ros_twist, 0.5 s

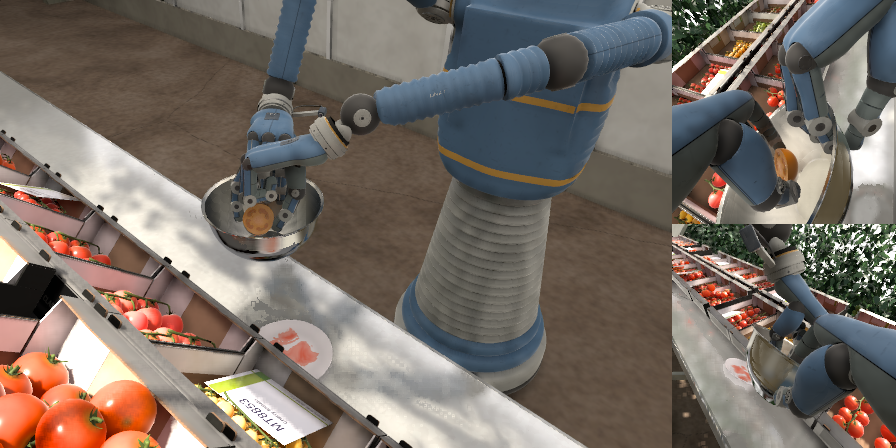R 771 -345 1028, 51 29 -81, 70 41 58, 0, tips 26 62 197, 36 86 199, 7 84 198, -22 91 193. L 880 -310 1041, 36 -9 -93, -49 83 -27, 36, tips 26 -32 198, 27 -116 200, 11 -72 101, -18 -68 90. Camera 1615 333 1731, -69 -42 -59, -53 84 3

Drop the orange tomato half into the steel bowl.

right_twist: {linear: {x: 0.000, y: -0.001, z: 0.000}, angular: {x: 0.01, y: 0.00, z: -0.01}}
right_gripper: {position: 0.000}
right_thumb: {thumb_x: 0.000, thumb_y: 0.000, thumb_z: 0.000}
right_index: {index_x: 0.000, index_y: 0.000, index_z: 0.000}
right_middle: {middle_x: 0.000, middle_y: 0.000, middle_z: 0.000}
right_ring: {ring_x: 0.000, ring_y: 0.000, ring_z: 0.000}
left_twist: {linear: {x: -0.001, y: -0.001, z: -0.034}, angular: {x: 0.00, y: 0.00, z: 0.00}}
left_gripper: {position: 0.020}
left_thumb: {thumb_x: 0.000, thumb_y: 0.000, thumb_z: 0.000}
left_index: {index_x: 0.000, index_y: 0.000, index_z: 0.000}
left_middle: {middle_x: 0.000, middle_y: 0.000, middle_z: 0.000}
left_ring: {ring_x: 0.000, ring_y: 0.000, ring_z: 0.000}
